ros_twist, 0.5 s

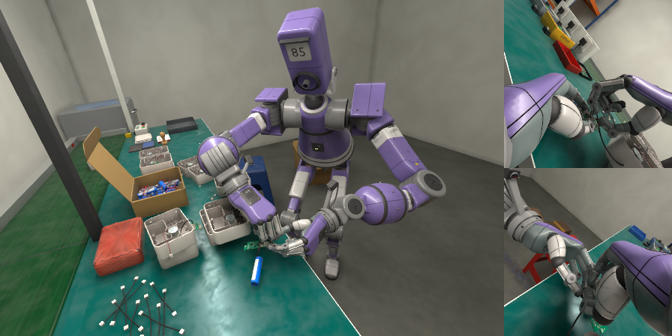R 681 12 64, -1 14 -99, 42 90 12, 0, tips 17 37 106, 18 59 108, 6 43 74, -10 40 66. L 671 18 59, 30 -95 -9, -95 -31 6, 8, tips 14 -43 123, 15 -77 126, 4 -55 124, -10 -40 66. Camera 1087 201 479, -79 -42 -45, -42 90 -9

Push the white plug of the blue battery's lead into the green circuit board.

right_twist: {linear: {x: 0.000, y: 0.000, z: 0.000}, angular: {x: 0.00, y: 0.00, z: 0.00}}
right_gripper: {position: 0.000}
right_thumb: {thumb_x: 0.000, thumb_y: 0.000, thumb_z: 0.000}
right_index: {index_x: 0.000, index_y: 0.000, index_z: 0.000}
right_middle: {middle_x: 0.000, middle_y: 0.000, middle_z: 0.000}
right_ring: {ring_x: 0.000, ring_y: 0.000, ring_z: 0.000}
left_twist: {linear: {x: -0.002, y: -0.001, z: -0.001}, angular: {x: -0.02, y: -0.12, z: 0.47}}
left_gripper: {position: 0.000}
left_thumb: {thumb_x: 0.000, thumb_y: 0.000, thumb_z: 0.000}
left_index: {index_x: 0.000, index_y: 0.000, index_z: 0.000}
left_middle: {middle_x: 0.000, middle_y: 0.000, middle_z: 0.000}
left_ring: {ring_x: 0.000, ring_y: 0.000, ring_z: 0.000}
